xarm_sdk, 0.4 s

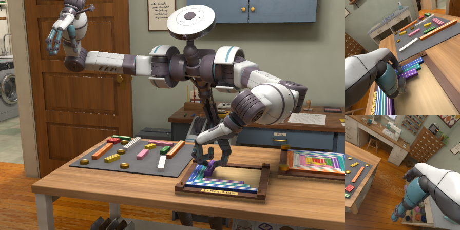R 631 -406 1259, 0 0 -100, 100 0 0, 119, tips 21 -14 152, 30 130 154, 6 130 155. L 853 396 905, -7 -4 -100, -26 97 -2, 7, tips 24 -38 134, 27 -74 136, 9 -56 79. Base. Camera 2043 883 1383, -86 -45 -23, -46 89 -1
right.set_servo_cartesian([631.3, -406.0, 1258.5, 180.0, -0.2, 90.1])
right.set_gripper_position(850)
right.move_thumb(21.3, -13.6, 151.9)
right.move_index(29.9, 129.6, 153.6)
right.move_middle(5.8, 130.3, 154.5)
left.set_servo_cartesian([852.7, 396.0, 904.5, -178.8, -4.4, -164.9])
left.set_gripper_position(47)
left.move_thumb(23.9, -38.3, 133.9)
left.move_index(26.5, -74.3, 136.0)
left.move_middle(9.0, -56.2, 79.1)
base.move(0.0, 0.0, 0.0)

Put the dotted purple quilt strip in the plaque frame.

right.set_servo_cartesian([631.8, -406.2, 1258.2, 180.0, -0.2, 90.1])
right.move_thumb(21.2, -13.5, 151.9)
left.set_servo_cartesian([858.2, 391.5, 889.3, -179.2, -4.8, -164.9])
left.set_gripper_position(0)
left.move_thumb(24.9, -44.3, 130.9)
left.move_index(27.5, -68.3, 133.0)
left.move_middle(9.0, -55.8, 79.4)
base.move(0.0, -0.1, 0.0)
